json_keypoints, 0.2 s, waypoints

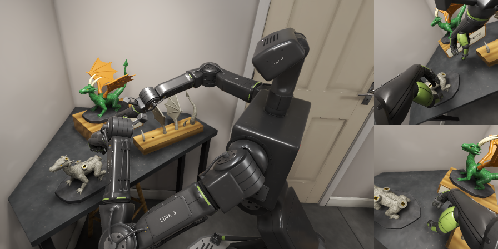R 588 54 136, -5 40 -91, 99 -9 -9, 40, tips 15 19 124, 23 74 125, 6 74 125, -10 40 66, -21 39 60. L 502 199 184, 9 -8 -99, -98 20 -10, 23, tips 15 -27 124, 23 -66 125, 7 -66 125, -10 -40 66, -22 -39 60. Base. Camera -29 664 771, 37 -74 -55, -87 -49 8
{"right": {"points": [593.4, 5.1, 245.1, 558.4, 56.5, 138.3, 617.5, 50.9, 132.8], "thumb": [15.1, 19.5, 124.1], "index": [23.4, 74.3, 125.2], "middle": [6.0, 73.9, 125.4], "ring": [-10.1, 40.3, 66.3], "little": [-21.4, 39.2, 59.7]}, "left": {"points": [492.0, 209.5, 303.4, 481.1, 203.7, 182.1, 523.5, 195.2, 186.4], "thumb": [15.2, -27.4, 124.4], "index": [23.5, -65.6, 125.5], "middle": [6.8, -65.9, 125.1], "ring": [-9.8, -40.5, 66.4], "little": [-21.6, -38.9, 59.7]}, "base": [0.0, 0.0, 0.000]}

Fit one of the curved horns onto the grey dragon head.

{"right": {"points": [593.1, 5.1, 245.3, 557.9, 56.5, 138.4, 617.5, 50.9, 133.0], "thumb": [15.2, 19.4, 124.1], "index": [23.4, 74.9, 125.2], "middle": [6.0, 74.1, 125.4], "ring": [-10.2, 40.4, 66.8], "little": [-20.7, 38.7, 59.3]}, "left": {"points": [468.5, 157.4, 290.9, 464.5, 167.0, 169.4, 505.5, 153.9, 174.7], "thumb": [15.2, -27.8, 123.8], "index": [23.7, -65.4, 125.3], "middle": [6.9, -66.1, 125.2], "ring": [-9.8, -40.5, 66.5], "little": [-21.5, -38.7, 60.1]}, "base": [0.0, 0.1, 0.000]}
